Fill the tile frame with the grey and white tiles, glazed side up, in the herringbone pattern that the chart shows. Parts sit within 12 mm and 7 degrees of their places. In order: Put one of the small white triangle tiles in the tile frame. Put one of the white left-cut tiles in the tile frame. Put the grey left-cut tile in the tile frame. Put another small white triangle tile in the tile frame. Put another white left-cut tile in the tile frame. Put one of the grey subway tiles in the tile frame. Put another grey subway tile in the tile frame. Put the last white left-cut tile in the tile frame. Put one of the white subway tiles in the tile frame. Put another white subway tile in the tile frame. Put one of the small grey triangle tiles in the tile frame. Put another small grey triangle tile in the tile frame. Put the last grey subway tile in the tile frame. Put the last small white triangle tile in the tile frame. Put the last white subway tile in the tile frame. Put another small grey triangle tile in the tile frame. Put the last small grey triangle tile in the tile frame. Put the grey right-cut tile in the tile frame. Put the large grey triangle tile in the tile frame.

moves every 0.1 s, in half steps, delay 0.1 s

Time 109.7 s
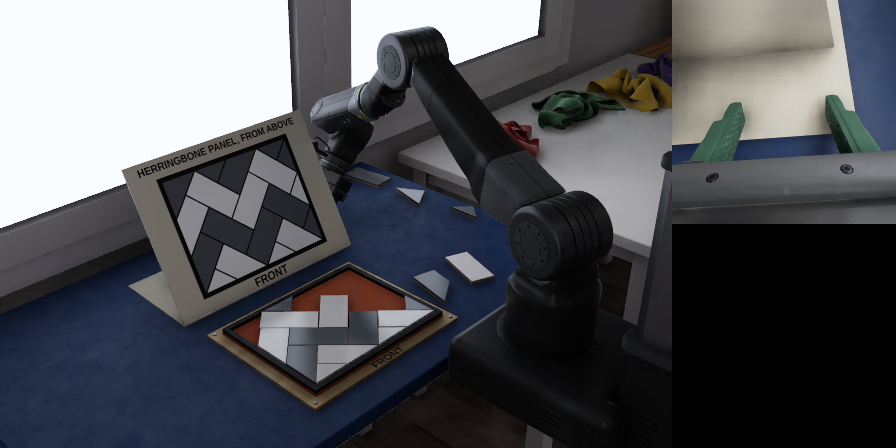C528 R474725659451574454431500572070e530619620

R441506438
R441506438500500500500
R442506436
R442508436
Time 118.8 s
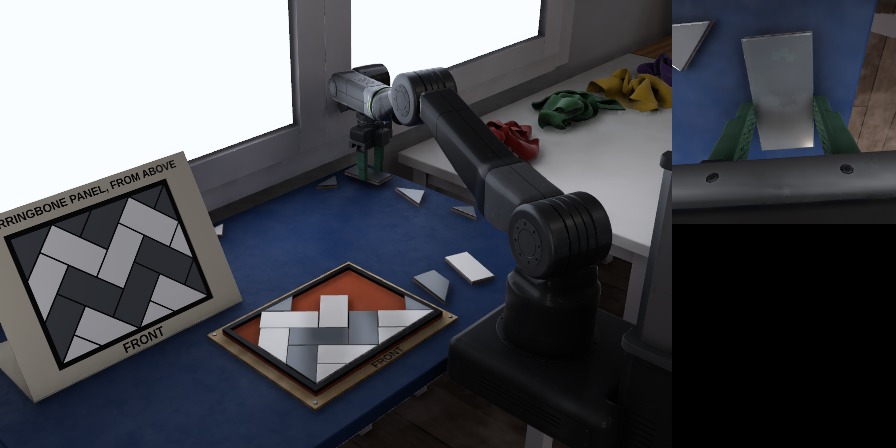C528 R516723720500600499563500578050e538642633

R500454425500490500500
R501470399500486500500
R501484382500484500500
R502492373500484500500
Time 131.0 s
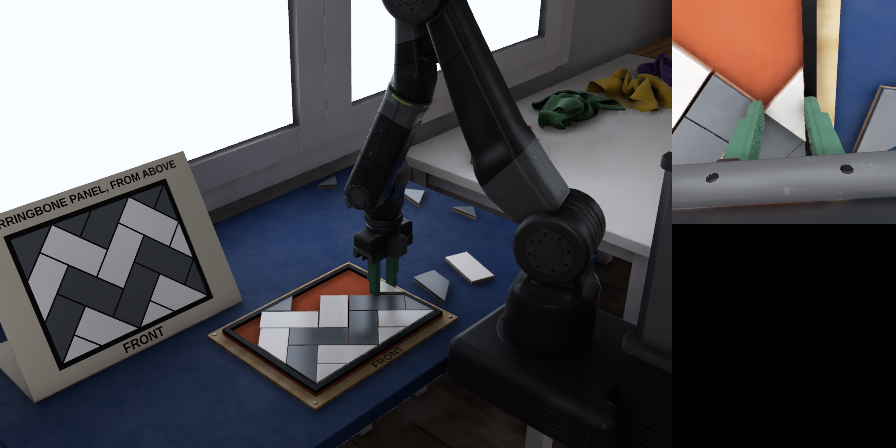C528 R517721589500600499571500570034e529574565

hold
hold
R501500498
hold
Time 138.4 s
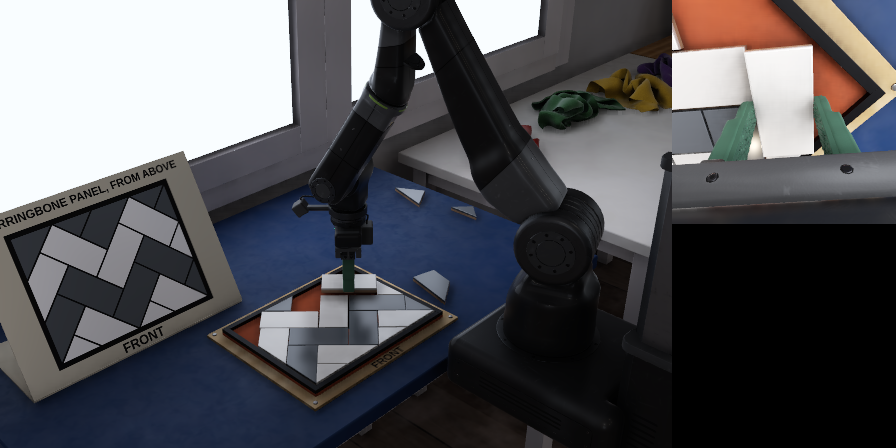C528 R501720592500600500501500600050e525576563

R503508499
R504504498
R504502498502500501510
R504500498500500500508
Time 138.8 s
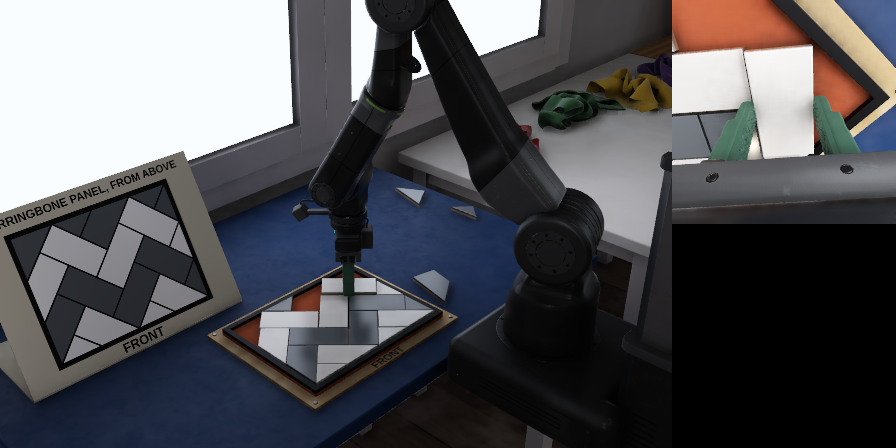C528 R501721592500600500501500600050e524577564

hold
hold
hold
hold
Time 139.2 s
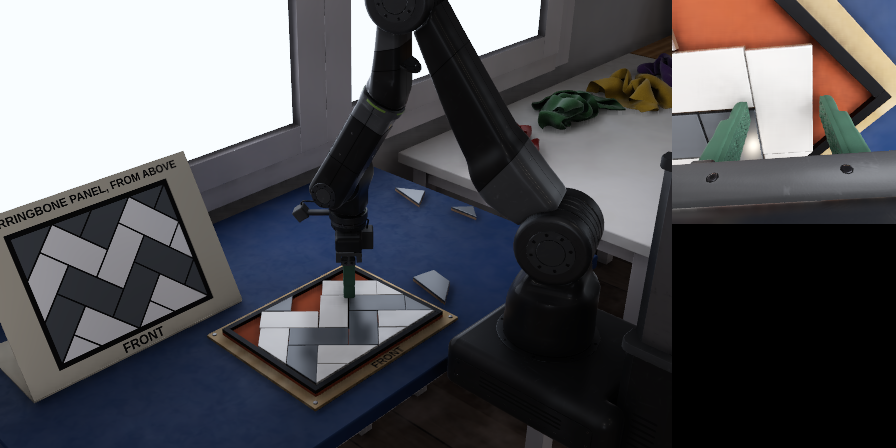C528 R501721592500600499501501600058e523577564

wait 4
R502494501
R502490504502500501503
R499482519502496501500
R497478539500492500500
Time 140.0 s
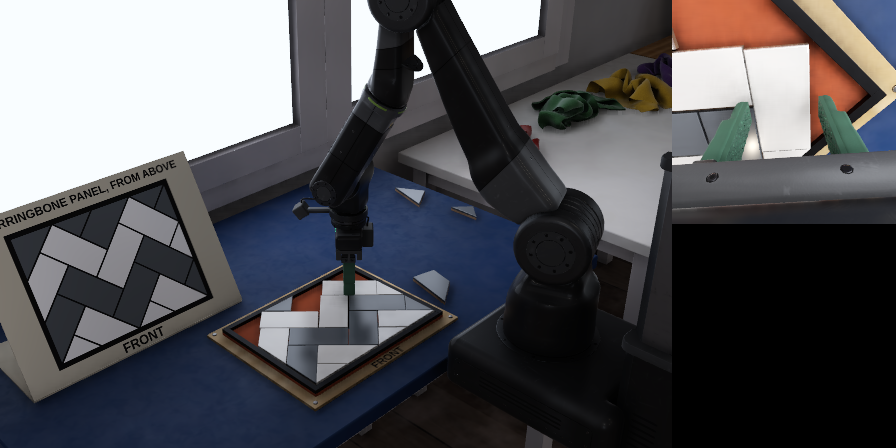C528 R501720593500600500500500600058e524577564

R497480568500486500500
R496488591500480500500
R495494608500476500500
R495498615500476500500
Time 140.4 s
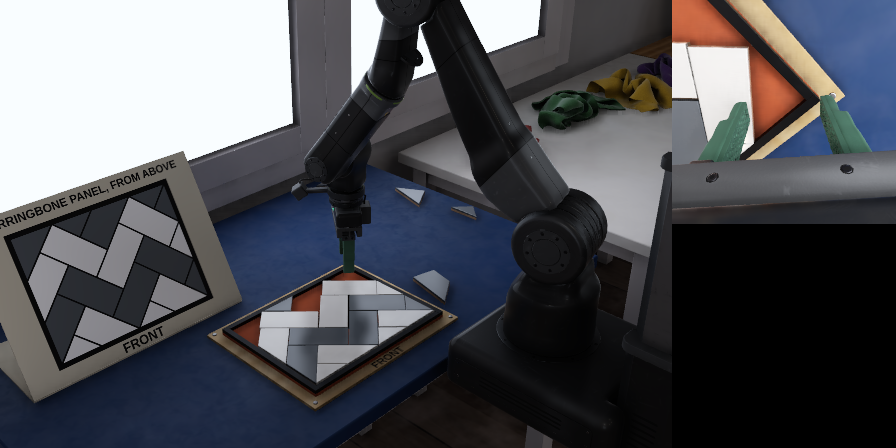C528 R500717610500600500488500599061e528577571

R493498616500476500500
R493498616503476499500
R493498616503474499500
R493498616502474501500
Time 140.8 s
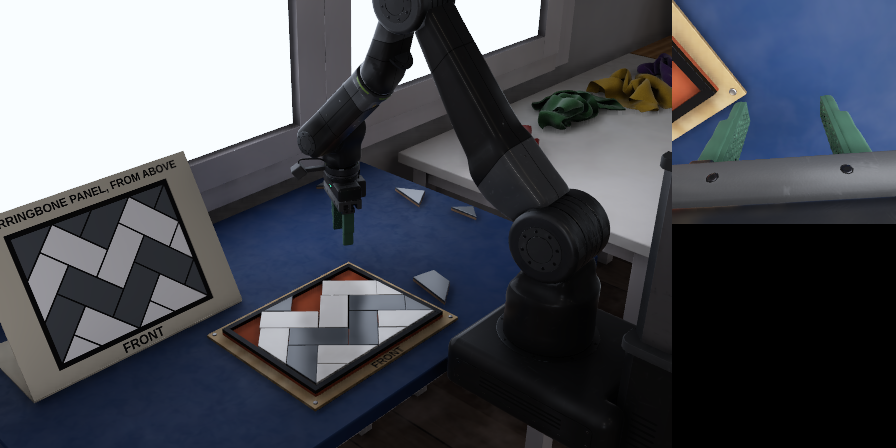C528 R498716636500600500469500595061e528584585

R492500618500476500500
R493500616500476500500
R493500616502476501500
R493498616502476501500
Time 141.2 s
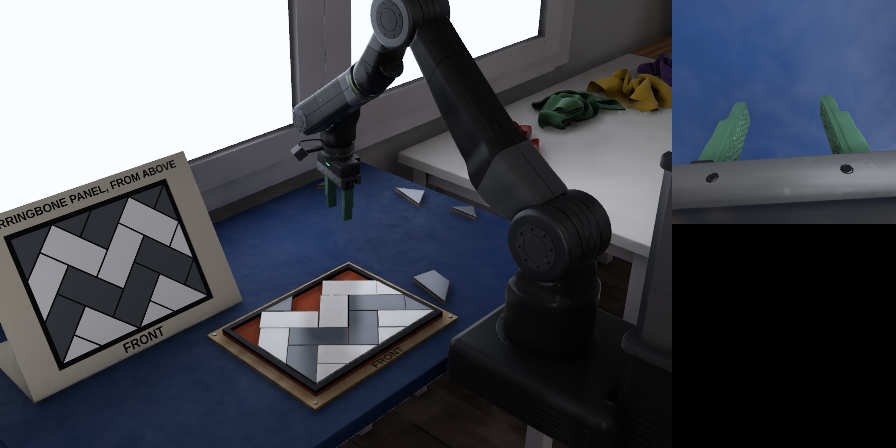C528 R497717662500600499452501587061e528594599

R493500616502474501500
R493502616502474501500
R493504616503476499500
R493506614503476499500
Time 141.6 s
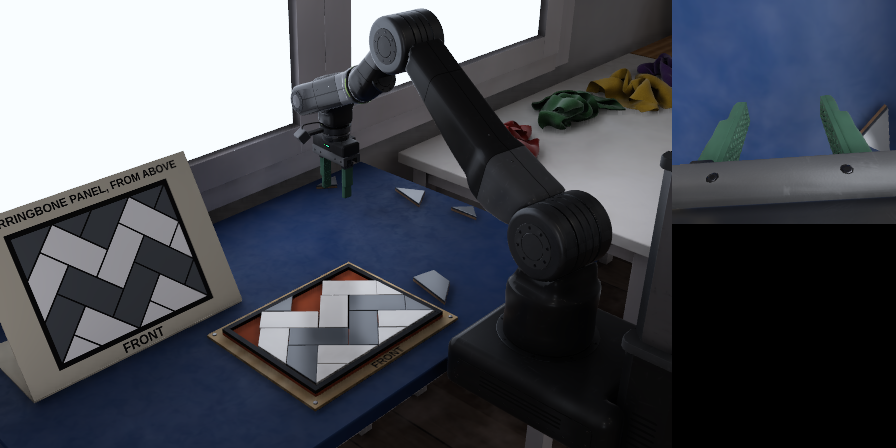C528 R495717688500600499436501576061e527610613

R492508604502478501500
R493508589502482501500
R494504562502488501500
R497502537502492501500
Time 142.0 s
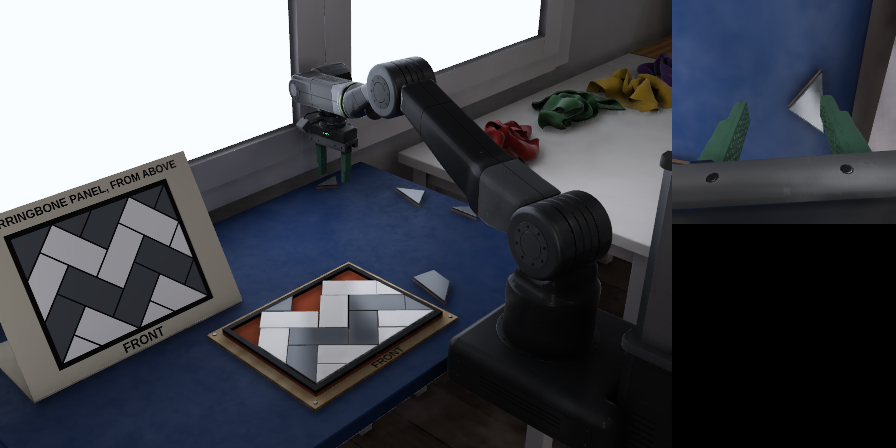C528 R494719710501600499424501565061e527635625

R499498516
hold
hold
hold
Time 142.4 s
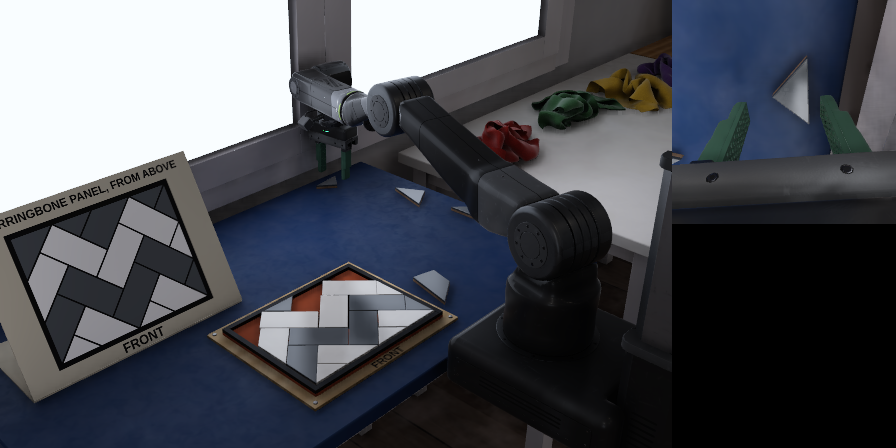C528 R494719713500600500423500564061e527645628

hold
R498496496
R499496494
hold
R501498496
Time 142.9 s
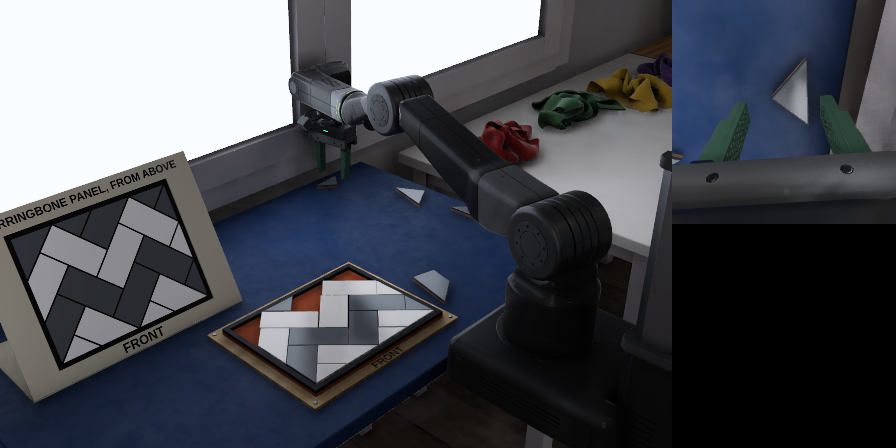C528 R493719713500600500423500564061e526644628

hold
hold
R499508497
R499520497
R501526496
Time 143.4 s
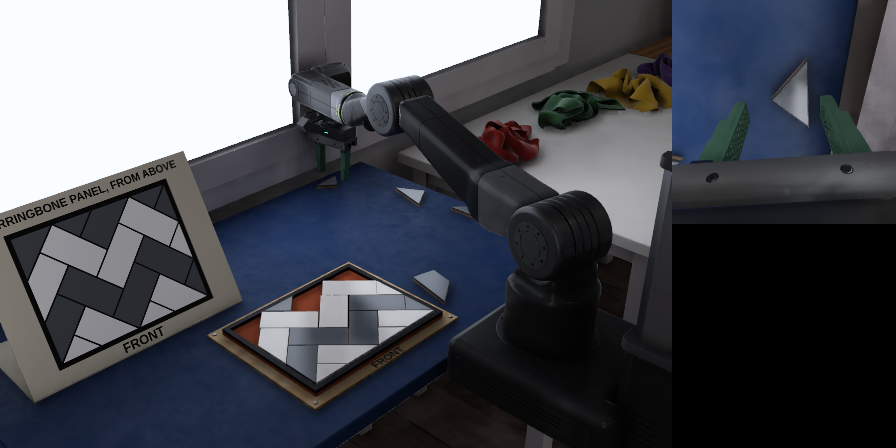C528 R493721713500600500423500564061e526645628

R501524496
R499516497
R499508497
hold
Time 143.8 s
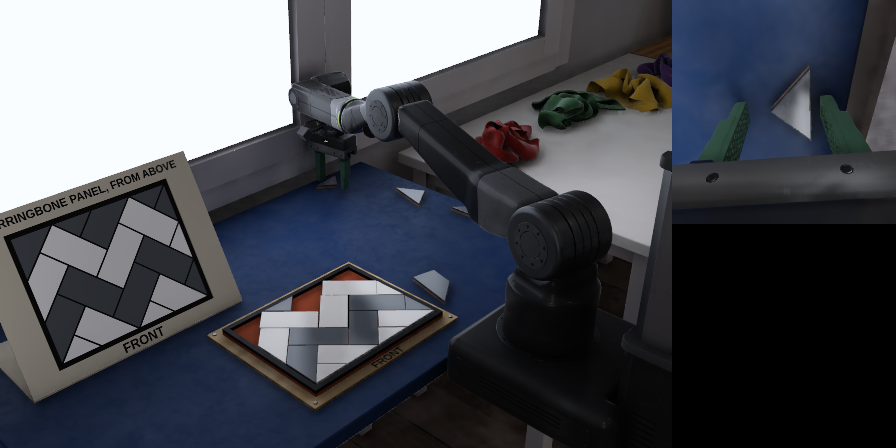C528 R493726713500600500423500564061e526647628

hold
R501496498500500500468
hold
hold
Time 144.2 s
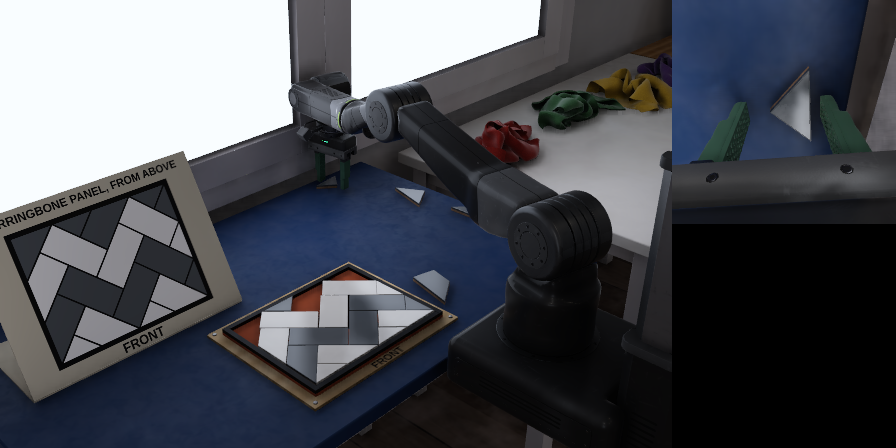C528 R493726713500600500423500564061e526648628

R501498496
hold
hold
hold
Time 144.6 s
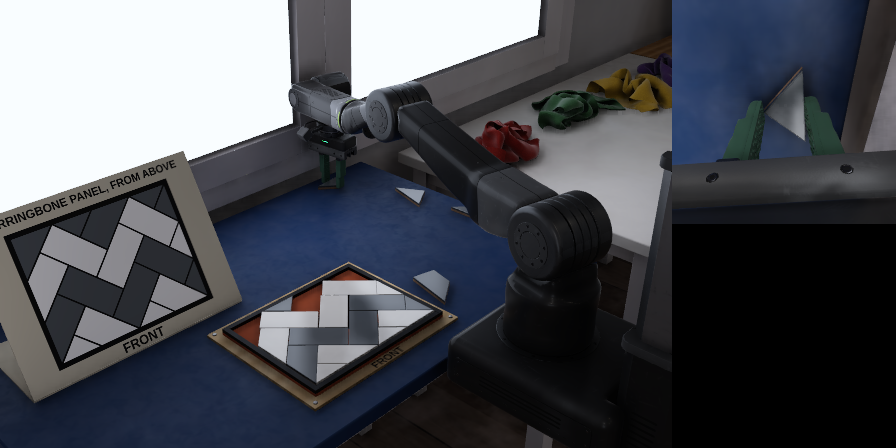C528 R493726713500600500423500564034e526648628

hold
R502488497
R503476492
R503460478500508500500
R504452455500518500500
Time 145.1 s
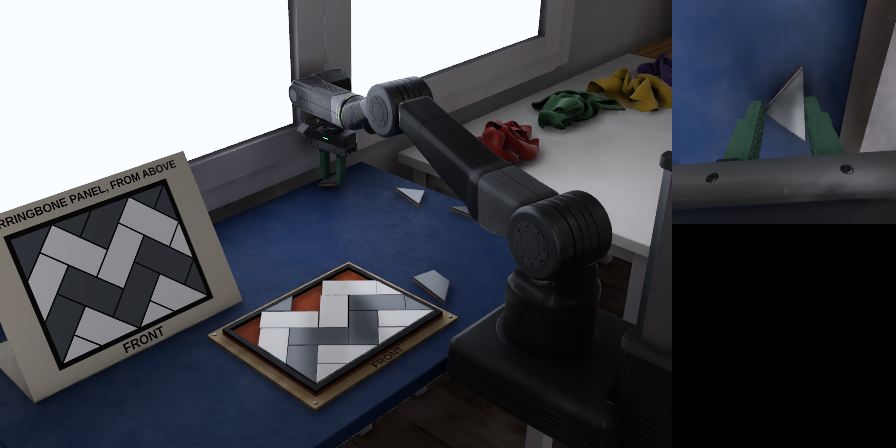C528 R493723712500600500423500564034e526645628

R506456427500530500500
R511470401500542500500
R514484386500548500500
R513494378498550499500
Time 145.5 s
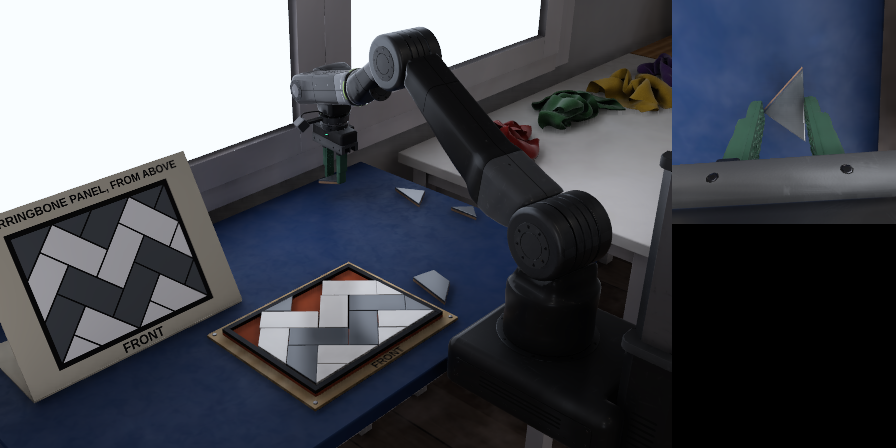C528 R495715695499600500443499582034e528619619

R514498376498552499500
R514498376498554499500
R515498375498554499500
R514500376498552499500
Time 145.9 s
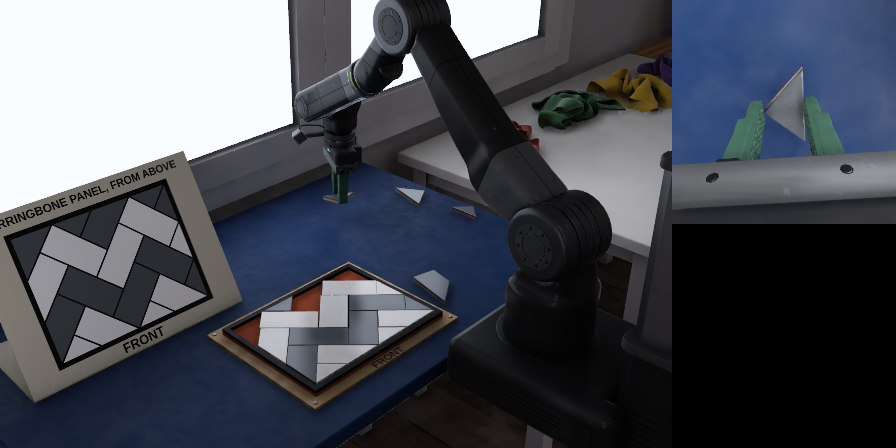C528 R498715668500600500480500598034e529599605

R514500376498552499500
R514498376498552499500
R513500378500554500500
R513502378500554500500
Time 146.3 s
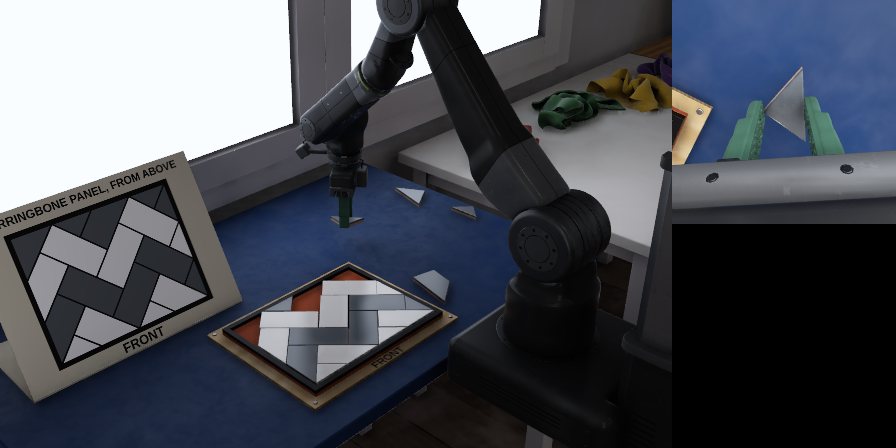C528 R500715641500600500520500598034e530586591

R514506376500552500500
R513510378497552501500
R511512391497548501500
R511512409500540500500
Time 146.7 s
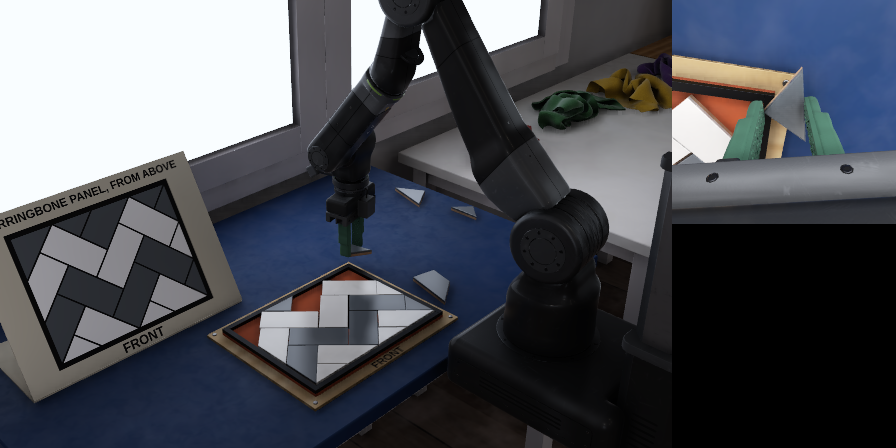C528 R503717615500600500556500583034e529579577

R509508434500528500500
R505504460499518502500
R502502482
hold
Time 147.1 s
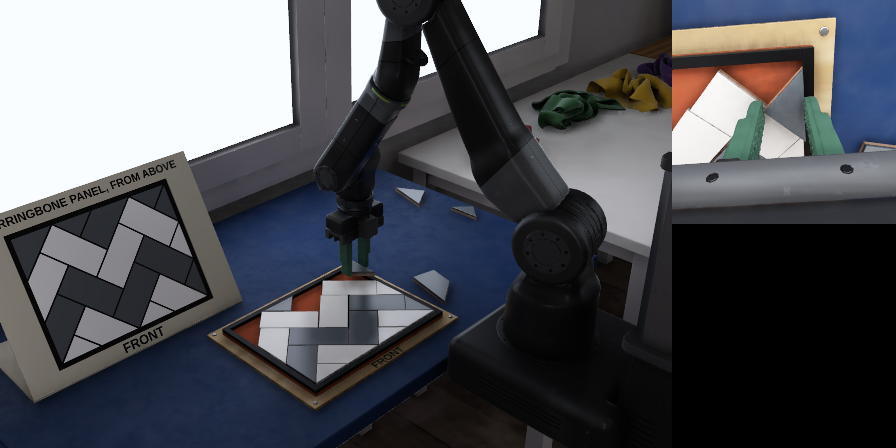C528 R504719602500600500571500570034e528576569

R503498499
hold
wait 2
R502500501
hold
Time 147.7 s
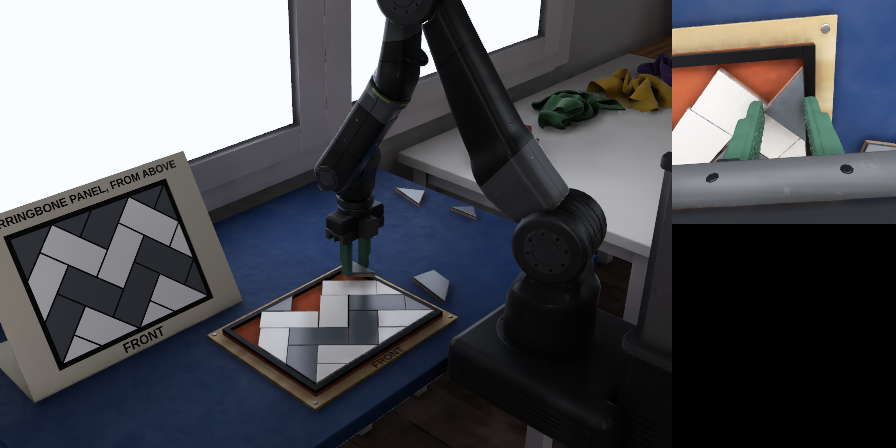C528 R504718602500600500571500571034e528576569

hold
hold
R503502499500502500500
R502506501
R500508500500502500500
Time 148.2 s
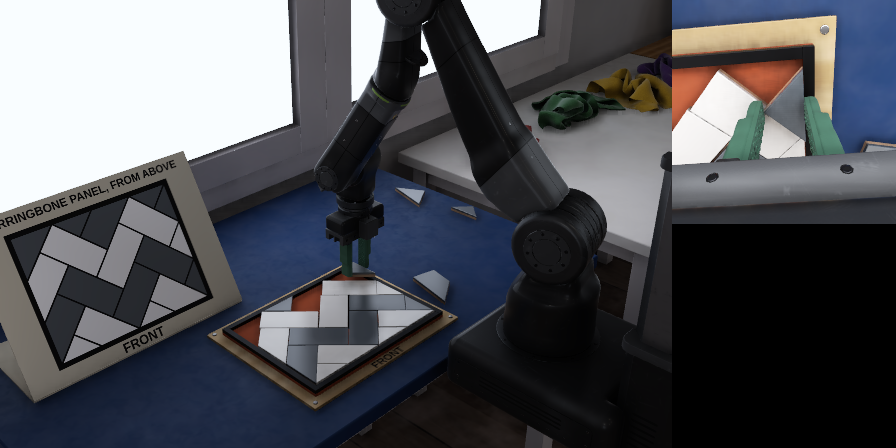C528 R504719602500600500571500570034e527577570

R501508498
R503508499
R504506498
R504502498500500500510
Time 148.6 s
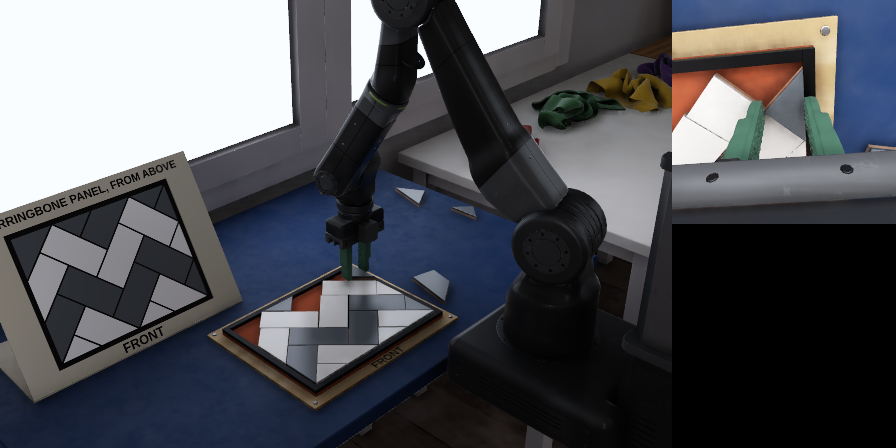C528 R504721602500600500572500569034e526578571

R503500499500500500508
hold
hold
hold
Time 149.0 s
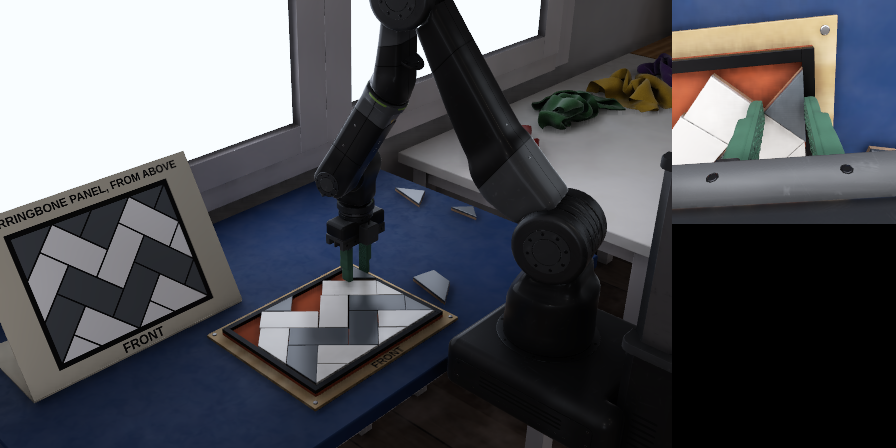C528 R505722602500600500572500569042e526578571

hold
hold
hold
R501494498
R497488501502498501528
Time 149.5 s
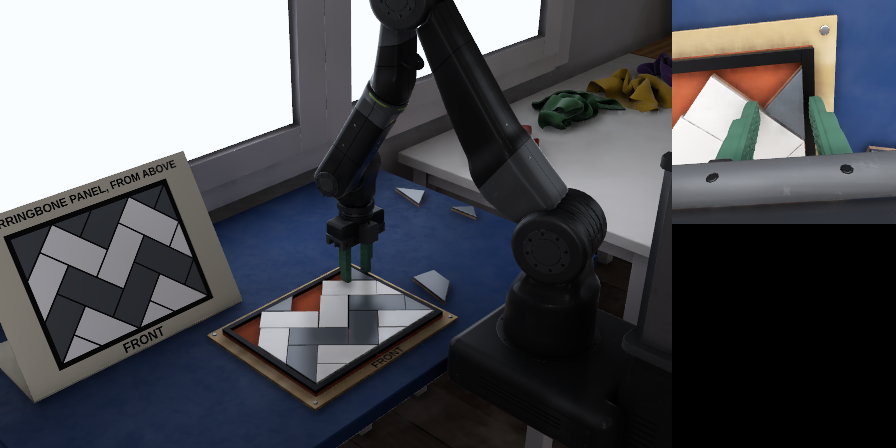C528 R505721602500600500572500569042e526578571

R484482506505490503500
R465478515507478507500
R439480526510462514500
R415486532513450521500
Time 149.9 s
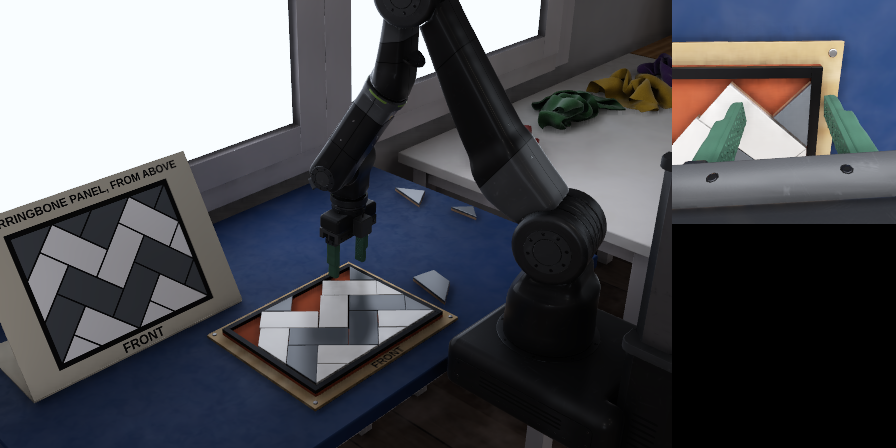C528 R499718605496600504563500578070e527577569

R400492533514442526500
R390494530511436530500
R387496524509434530500
R386496519506436531500
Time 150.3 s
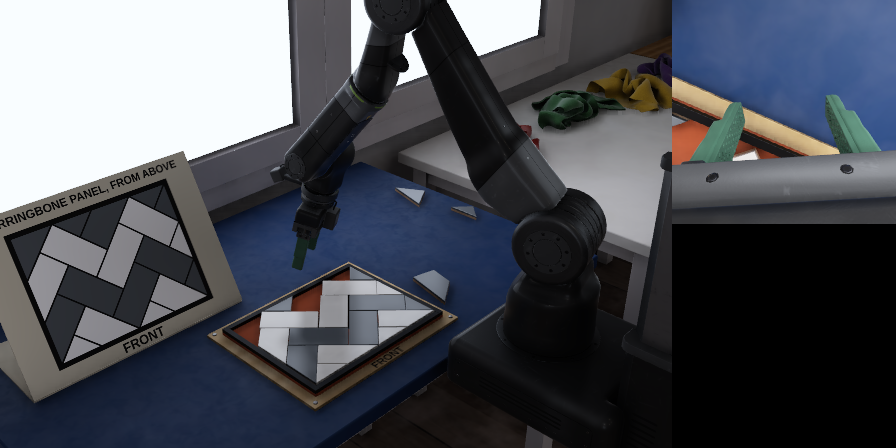C528 R476716612474596505522501598070e524580571

R387498513500436532500
R387498506495434533500
R386502500490434532500
R389506492489436531500
